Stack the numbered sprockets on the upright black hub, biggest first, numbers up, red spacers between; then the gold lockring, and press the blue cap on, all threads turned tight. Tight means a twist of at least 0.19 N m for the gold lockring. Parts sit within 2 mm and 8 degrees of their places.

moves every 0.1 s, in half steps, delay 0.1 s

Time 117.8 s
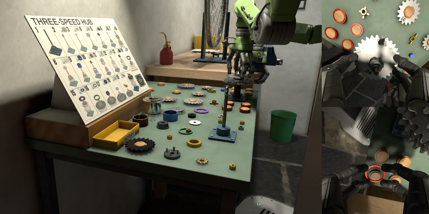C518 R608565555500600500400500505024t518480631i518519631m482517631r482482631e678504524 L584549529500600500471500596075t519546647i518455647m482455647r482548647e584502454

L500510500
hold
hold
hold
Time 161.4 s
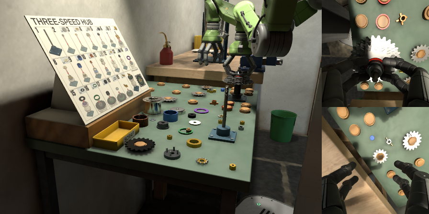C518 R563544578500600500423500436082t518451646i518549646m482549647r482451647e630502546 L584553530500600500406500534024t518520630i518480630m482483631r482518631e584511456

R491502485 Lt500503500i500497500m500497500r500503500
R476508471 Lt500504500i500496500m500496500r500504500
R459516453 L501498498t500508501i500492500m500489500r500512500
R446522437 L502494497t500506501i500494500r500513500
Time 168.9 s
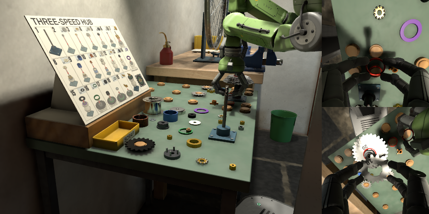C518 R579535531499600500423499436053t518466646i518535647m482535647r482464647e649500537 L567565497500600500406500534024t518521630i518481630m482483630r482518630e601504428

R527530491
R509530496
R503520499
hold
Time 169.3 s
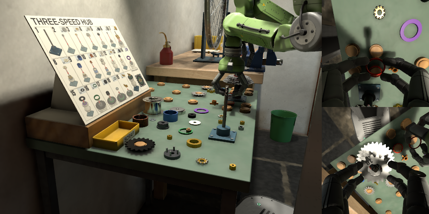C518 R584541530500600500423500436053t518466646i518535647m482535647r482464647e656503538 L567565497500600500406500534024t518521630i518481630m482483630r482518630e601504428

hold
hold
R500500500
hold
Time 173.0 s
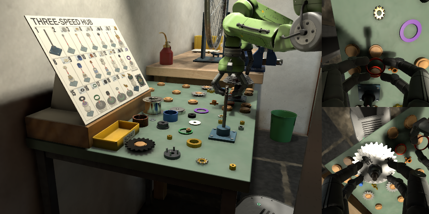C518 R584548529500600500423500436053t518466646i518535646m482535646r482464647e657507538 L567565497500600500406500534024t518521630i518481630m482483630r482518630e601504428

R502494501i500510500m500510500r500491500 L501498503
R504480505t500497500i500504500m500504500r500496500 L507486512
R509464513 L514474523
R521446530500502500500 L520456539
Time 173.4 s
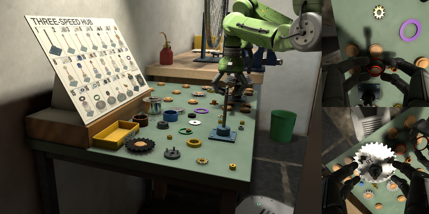C518 R584546530500600500423500436073t518455646i518545647m482545647r482456647e657506538 L567564498500600500406500534024t518521630i518481630m482483630r482519631e600505429

R531438551500504500500t500501500 L526442552
R533462575500504500500 L532432561
R523500593500504500500 L537430564m500504499r500495498
R501534598501504498500 L539432570
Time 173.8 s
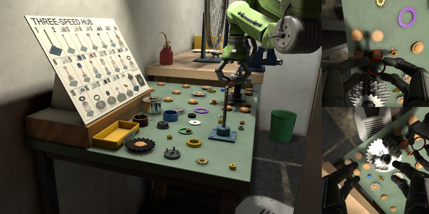C518 R589536539500600499422499437073t518456646i518544647m482544647r482455647e662500536 L572553508500600500406500534024t518521630i518481630m482483630r482519631e591507435

R477552592503504499500 L537440571
R456554581503504499500 L536458570
R447548568 L534480562i500505498
R453536551502502501500 L525502547
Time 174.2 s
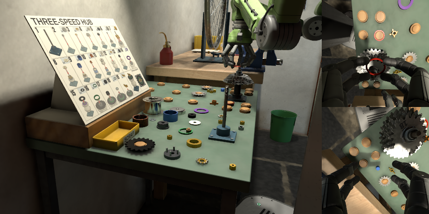C518 R586544558500600499420500439073t518456646i518544647m482544647r482455647e656504535 L580541522500600500406500534024t518521630i518481630m482483630r482519631e584505451

R467524533502502501500 L517518530
R483510515 L510526514m500504498
L507526504
L503516499
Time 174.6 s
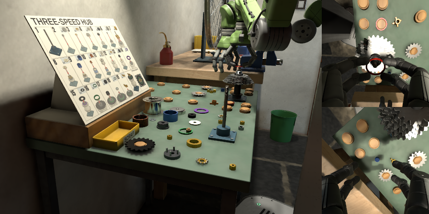C518 R578550566500600499420500440073t518456646i518544647m482544647r482455647e647506538 L584544530500600499406500534024t518521630i518481630m482483630r482518631e584508458

Re509470496 Le499468483
R501500498
hold
hold
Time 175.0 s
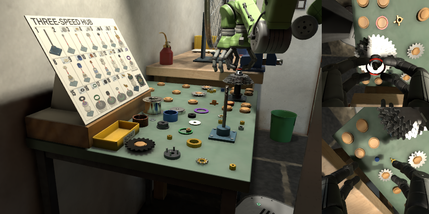C518 R579550566500600500420500440073t518456646i518544647m482544647r482455647e648502537 L584546530500600500406500534024t518521630i518481630m482483630r482518631e584509458

L501500498
hold
L501502498
L499506497
L499510497
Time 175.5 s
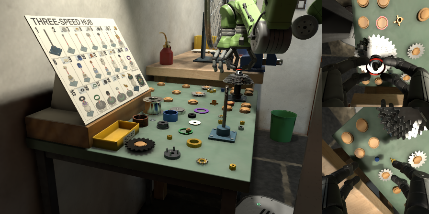C518 R578550566500600500420500440073t518456646i518544647m482544647r482455647e648502537 L584546530500600500406500534024t518521630i518481630m482483630r482518631e584509458

L501510498
L501510498
L501510498
L501510498
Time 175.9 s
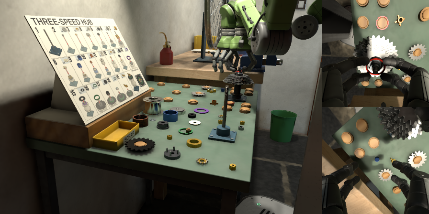C518 R579550566500600500420500440073t518456646i518544647m482544647r482455647e648502537 L584548530500600500406500534024t518521630i518481630m482483630r482518631e584510457

L501510498
L500512500
L502510501
L501508498
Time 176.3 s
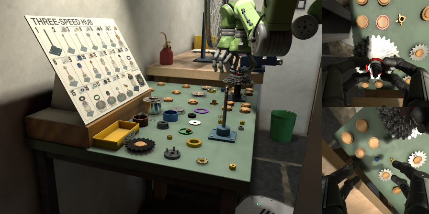C518 R579550566500600500420500440073t518456646i518544647m482544647r482455647e648502537 L584551530500600500406500534024t518521630i518481630m482483630r482518631e584511457

L501504498
hold
hold
hold
hold
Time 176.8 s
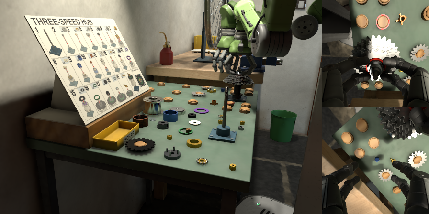C518 R579550566500600500420500440073t518456646i518544647m482544647r482455647e648502537 L584552530500600500406500534024t518521630i518481630m482483630r482518631e584511456

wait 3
L502500497t500499499i500503499m500502499r500497499
Lt500501500i500501500m500501500r500499500
L501500498i500499500m500499500r500501500
Lt500502500i500498500m500498500r500502500
Lt500503500i500497500m500497500r500503500
Lt500503500i500496500m500496500r500504500
L501498498t500507501i500492500m500490500r500511500
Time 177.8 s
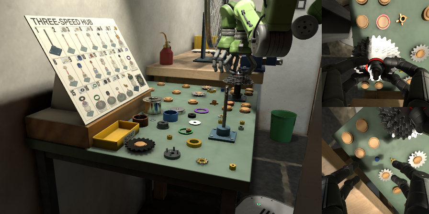C518 R579550566500600500420500440073t518456646i518544647m482544647r482455647e648502537 L584552530500600500406500534028t518523630i518479630m482482630r482520630e584511456

R498500496 L499494497r500512500
R484506488 L495484492t500504500m500493500r500508500
R467514477 L490472482i500498501r500502500
R445522463 L475474458
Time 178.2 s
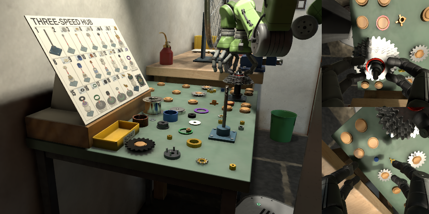C518 R577551565500600500420500440073t518456646i518544647m482544647r482455647e648503538 L584550529500600500406500534041t518530631i518472630m482473630r482531630e584511456

R427530451 L459486434t500499500r500498500
R416534442 L454514420e522484421
R413536440 L454538420
R420534444 L464558437
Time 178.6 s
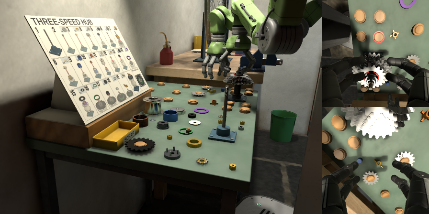C518 R563557556501600500420501440073t518456646i518544647m482544647r482455647e637505540 L577548517500600500406500534042t518529631i518471631m482471630r482529631e586508444

R430530453 L475568458
R449524465 L490570479
R463522476 L497568493
R476522485 L500554500
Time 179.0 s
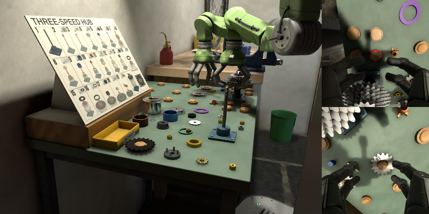C518 R548563546501600500420501440073t518456646i518544647m482544647r482455647e625505539 L571562507501600500406501534041t518529631i518471631m482471630r482529631e592508435

R484522488 L501540498
R493514493 L503522499
hold
hold
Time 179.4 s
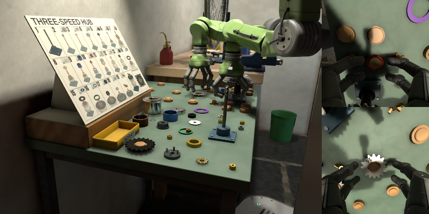C518 R544568543501600500420500440073t518456646i518544647m482544647r482455647e621505539 L570571507500600500406500534041t518529631i518471631m482471630r482529630e593509434

hold
hold
hold
R503498502 L502498501
hold
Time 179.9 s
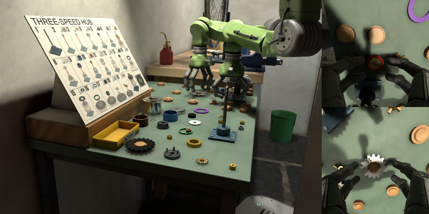C518 R544568543500600500420500440073t518456646i518544647m482544647r482455647e621505539 L571571507500600500406500534041t518529631i518471631m482471630r482529630e593509434

R503498499
hold
hold
R506508502 L504510500
R509518501 L503522502
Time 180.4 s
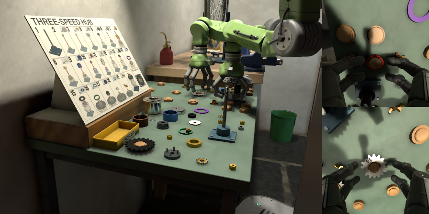C518 R545568544500600500420500440073t518456646i518544647m482544647r482455647e622505539 L571571508500600500406500534041t518529631i518471631m482471630r482529630e592509434

R506522502 L503526502
R504518500 L502522501
R502510501 L503512499
L500504500
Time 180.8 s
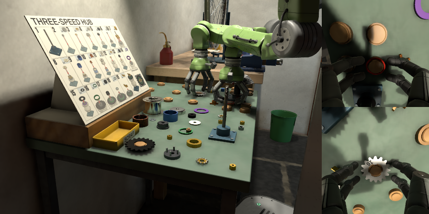C518 R546572544500600500420500440073t518456646i518544647m482544647r482455647e622506539 L571576508500600500406500534041t518529630i518471631m482471630r482529630e592509434

hold
hold
Rt500503500i500497500m500497500r500503500 Lt500498500i500503500m500503500r500497500
Rt500505500i500495500m500495500r500505500 Lt500495500i500505500m500505500r500495500
Rt500505500i500495500 Li500505500
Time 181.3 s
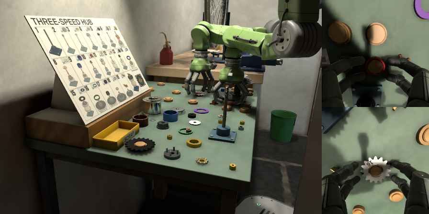C518 R546572544500600500420500440070t518457646i518543647m482543647r482456647e622506539 L571576508500600500406500534039t518528630i518473631m482472630r482528630e592509434

Rt500505500i500495500m500495500r500505500 Li500505500m500505500r500495500
Rt500505500i500495500m500495500r500505500 Lt500498500i500505500m500505500r500495500
Rt500505500i500495500m500495500r500505500 Lt500498500i500505500m500505500r500495500
Rt500505500i500495500m500495500r500505500 Lt500498500i500505500m500505500r500495500
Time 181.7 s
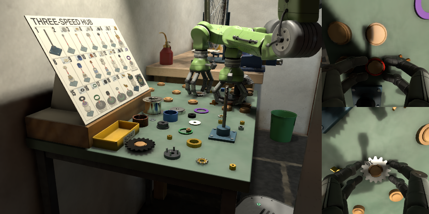C518 R545572544500600500420500440058t518464646i518538647m482538647r482462647e622506539 L571576508500600500406500534028t518523630i518479631m482478630r482522630e592509434

Rt500500501i500495500m500495500r500505500 Lt500497500i500505500m500505500r500495500
Rt500499500i500500499m500501500r500505500 Lt500496500i500501500m500505500r500500501
Rt500501500i500499500m500499500r500501500 Lt500501500i500502499m500501500r500499500
Rt500505499i500495499m500495499r500505499 Lt500499499i500505498m500504498r500496498
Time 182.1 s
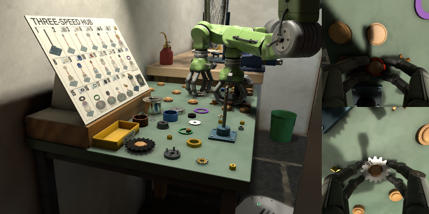C518 R545572544500600500420500440055t518464647i518535646m482536647r482466647e622506539 L571576508500600500406500534024t518521631i518481631m482482631r482520631e592509434

Rt500507499i500490499m500490498r500508498 Lt500498498i500506497m500505497r500494497
hold
Rt500506499i500491499m500491499r500509499 Li500506497
Rt500505499i500490498m500490498r500510498
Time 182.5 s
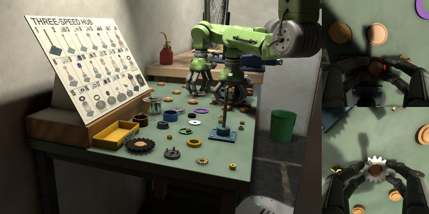C518 R545572544500600500420500440046t518470646i518532646m482532646r482468646e622506539 L571576508500600500406500534024t518521630i518481631m482482631r482519630e592509434

Rt500506499i500489498m500489498r500512498
Rt500507499i500487498m500488498r500513498
R503500499m500487498
R503486499r500514497
R507466497i500487497
R519446493
R536434488 L501496498
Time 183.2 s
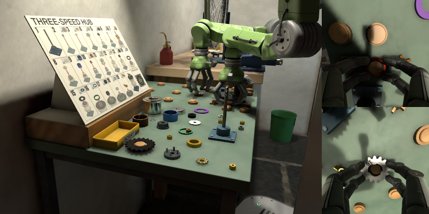C518 R546569544500600500420500440045t518470646i518531647m482531647r482468647e623506539 L571576508500600500406500534024t518521630i518481631m482482630r482519630e592509434

R550422482 L500482496
R556416479 L496466488
R563414476 L480464464
R568418475 L465470444
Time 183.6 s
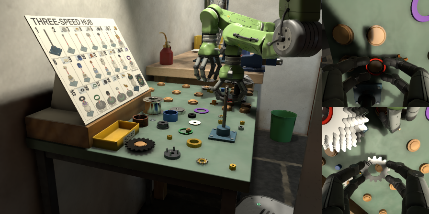C518 R555553541499600500420499440045t518470646i518531647m482531647r482468647e631504538 L570572507500600500406500534023t518521630i518481630m482483630r482519630e593508433

R572424473 L450472475
R578434471 L445472519
R583458470 L456478543
R582484472 L474488538
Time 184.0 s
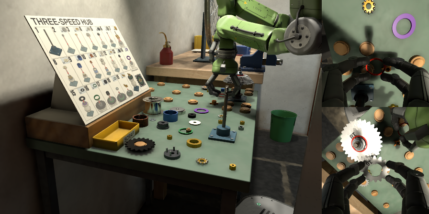C518 R570538535499600500420499440045t518470646i518531647m482531647r482468647e643499537 L561566502501600501406500534023t518521630i518481630m482483630r482519630e600508436

R566506478 L489496521
R547520482 L497498508
R526528488
R510528495
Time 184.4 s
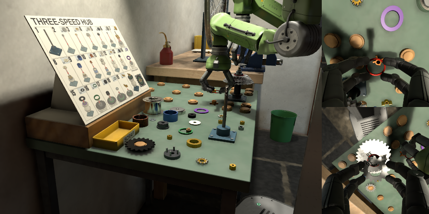C518 R583537530499600500420499440045t518470646i518531647m482531647r482468647e656500537 L557565508500600500406500534023t518521630i518481630m482483630r482519630e597509442

R501518498
hold
hold
hold
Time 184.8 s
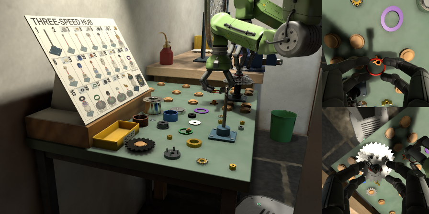C518 R584541530500600500420500440045t518470646i518531647m482531647r482468647e657502538 L557565507500600500406500534023t518521630i518481630m482483630r482519630e597509442

hold
R500504500500502500500
R500508500500504500500
R500510500
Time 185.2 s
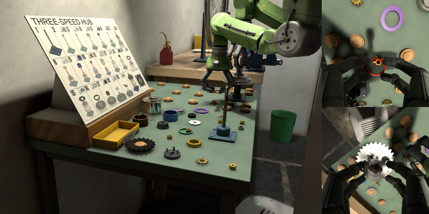C518 R584542530500600500419500441045t518470646i518531647m482531647r482468647e657502538 L558565507500600500406500534023t518521630i518481630m482483630r482519630e597509442

R500510500500502500500
R500510500
R500510500
R500508500
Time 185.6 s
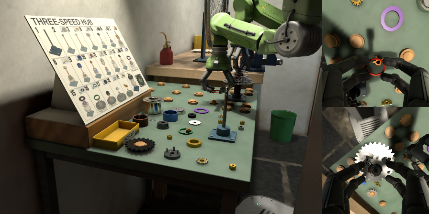C518 R584544530500600500418500442045t518470646i518531647m482531647r482468647e657503538 L557565507500600500406500534023t518521630i518481630m482483630r482519630e597509442

R500510500
R503510499
R503508499
R500506500
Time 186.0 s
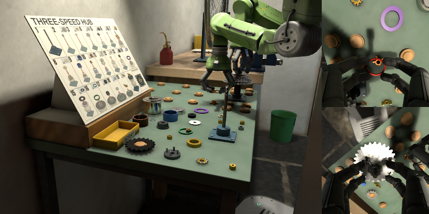C518 R584546530500600500418500442045t518470646i518531647m482531647r482468647e657504538 L557565507500600500406500534023t518521630i518481630m482483630r482519630e597509442

R500502500
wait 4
R500500500
hold
hold
hold
R501500498t500506498i500489497m500489497r500512497
R501502498t500500499i500497499m500497499r500504499
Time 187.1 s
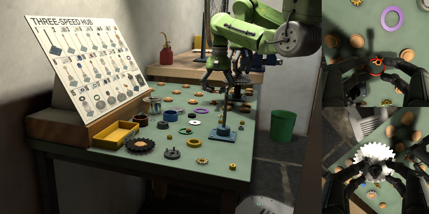C518 R584547530500600500418500442045t518470646i518531647m482531647r482468647e657505538 L557565507500600500406500534023t518521630i518481630m482483630r482519630e597509442

Rt500493500i500505500m500505500r500495500
R500498500t500491501i500509500m500509500r500492500
Rt500491501i500510500m500510500r500492500
R500496500i500506500m500506500
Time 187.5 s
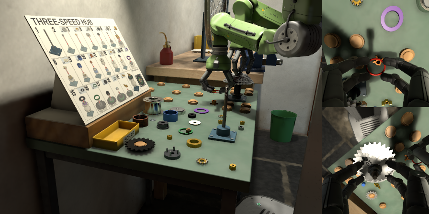C518 R584547530500600500418500442057t519463647i518536646m482536646r482464647e657505538 L557565507500600500406500534023t518521630i518481630m482483630r482519630e597509442

R493482503500502500500i500502500m500502500r500498500
R483468508500506500500
R460462522500512500500
R439466537500518500500 L502496501
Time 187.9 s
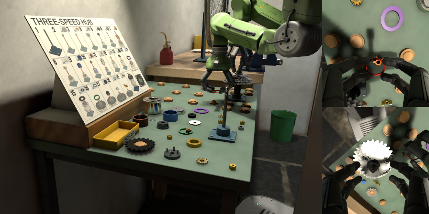C518 R581542531500600500417500445064t519460647i518540646m482540646r482460646e655503537 L558565507500600500406500534023t518521630i518481630m482483630r482519630e597509442

R429496552500524500500 L507486507
R431532563500526500500 L517472514
R438552572502524501500 L530456524
R449558576502524501500 L542440534
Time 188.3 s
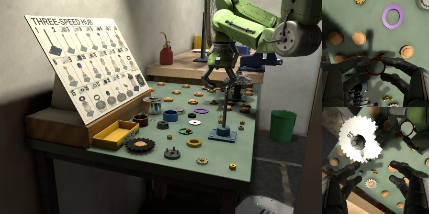C518 R567544542501600499409500459064t519460647i518540646m482540646r482460646e642503537 L560561509500600500406500534023t518521630i518481630m482483630r482519630e595509442

R462560582502524501500 L551432540
R473560587501524503500 L557430544
R483556589501526503500 L561434549
R494552587501524503500 L563440550
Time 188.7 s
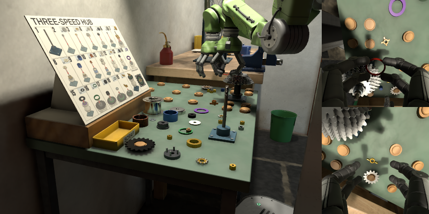C518 R559556559501600499403501476064t519460647i518540646m482540646r482460646e632507541 L570547518499600500406499534023t518521630i518481630m482483630r482519630e589508446

R500544571503520502500 L561460549
R503536552503516502500 L557480544
R504530531502510501500 L542502531
R503526518 L526518519
